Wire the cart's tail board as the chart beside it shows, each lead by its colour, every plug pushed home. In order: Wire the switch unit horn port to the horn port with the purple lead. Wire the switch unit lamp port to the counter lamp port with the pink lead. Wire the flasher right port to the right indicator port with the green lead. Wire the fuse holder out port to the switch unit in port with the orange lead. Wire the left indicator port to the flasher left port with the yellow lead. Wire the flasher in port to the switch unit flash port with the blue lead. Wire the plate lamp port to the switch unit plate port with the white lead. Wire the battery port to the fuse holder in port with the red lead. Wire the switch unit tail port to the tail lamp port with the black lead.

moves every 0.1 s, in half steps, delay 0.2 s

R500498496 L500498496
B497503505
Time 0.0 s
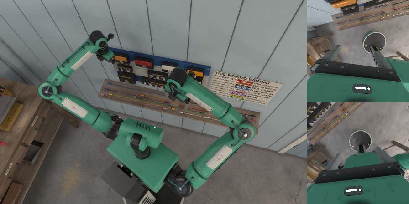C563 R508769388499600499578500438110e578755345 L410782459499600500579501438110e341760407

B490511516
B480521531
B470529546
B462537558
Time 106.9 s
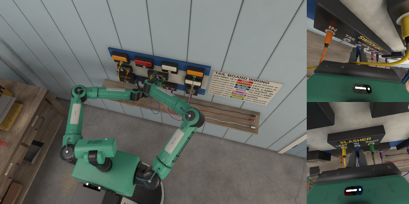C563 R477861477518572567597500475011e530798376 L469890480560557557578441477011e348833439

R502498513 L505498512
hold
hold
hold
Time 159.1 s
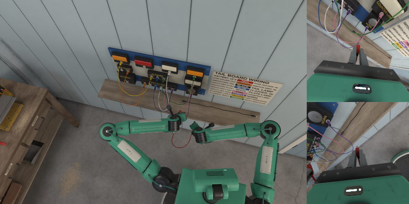C563 R539884398497580560567546442011e632814362 L513859413525573564594466502010e412811362

R376488503505476512500 L458462507504526493500
R394488502503480511500 L465468506503522495500
R426490503502486508500 L475476505502516496500
R453494502503490506500 L486482501501510498500
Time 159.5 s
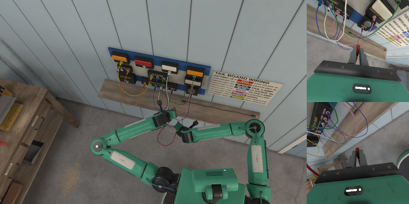C563 R511881399480578560572553455011e614817365 L503851415541569559590461483010e398824346

R479496500 L494490499501504498500
hold
L501498498500500500500
R501498498
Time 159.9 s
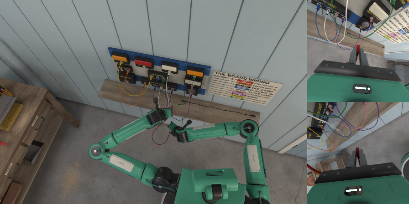C563 R501880400474576559573556460011e607819366 L500848415546568557588459477010e395828341

R501498498
hold
hold
L502498496 B500503500
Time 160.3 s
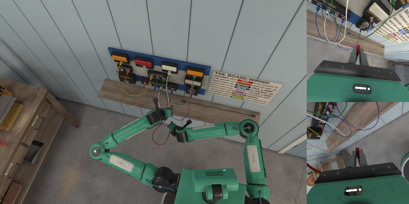C563 R501880400473576559573556460011e607819366 L500848416546568557588459477010e395828341

B500510500
B500518499
B500526500
B500533500
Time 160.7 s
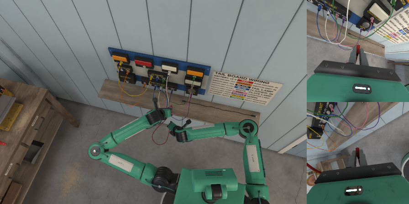C563 R500880400473576559572557460011e605819366 L498848416546568557588460477010e393828341

B500540500
B500546500
B500551500
B500556500
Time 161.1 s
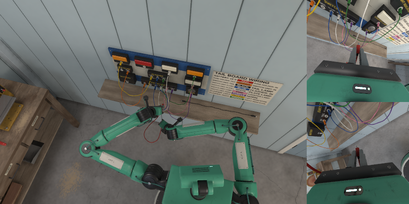C563 R485880405474576559572556460011e592819370 L483848420546568557588459477010e380829345

B500559500
B500563500
B500566500
B500567500
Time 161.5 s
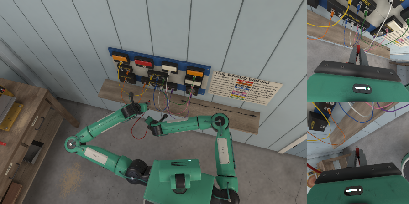C563 R461881411474576559573556460011e569819377 L459848427546568557588459477010e358828351

B500566500
B500567500
B500565500
B500562500
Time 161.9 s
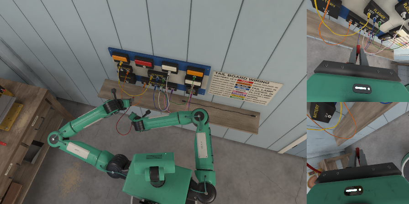C563 R434881419474576559573556460011e542819384 L432848435546568557588459477010e331828359

B500559500
B500555499
B500550500
B499544500
